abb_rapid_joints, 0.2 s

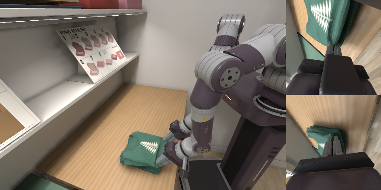R joints -54 39 82 35 -85 35 62, 413 81 829, 63 -10 -77, -71 32 -62, 8. L joints 11 48 48 92 -23 -48 -98, 460 204 829, 62 -17 -77, -72 25 -64, 7. Torso joints 798. Base. Camera 521 579 1410, 1 -86 -52, -100 1 -4
T_ROB_R: MoveAbsJ [-54.0,38.6,82.3,35.0,-84.9,34.7,62.2], vmax, fine, tool0;
T_ROB_R: g_MoveTo 7.7;
T_ROB_L: MoveAbsJ [11.3,48.5,48.2,92.1,-23.0,-47.9,-98.3], vmax, fine, tool0;
T_ROB_L: g_MoveTo 7.2;
Set_torso [798.3];
Set_base [0.0,0.0,0.0];

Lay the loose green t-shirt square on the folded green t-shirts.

T_ROB_R: MoveAbsJ [-54.0,38.2,82.7,35.1,-85.1,34.7,62.5], vmax, fine, tool0;
T_ROB_R: g_MoveTo 6.8;
T_ROB_L: MoveAbsJ [11.0,48.0,48.4,92.4,-22.3,-47.8,-98.8], vmax, fine, tool0;
T_ROB_L: g_MoveTo 7.1;
Set_base [-0.1,0.0,0.0];
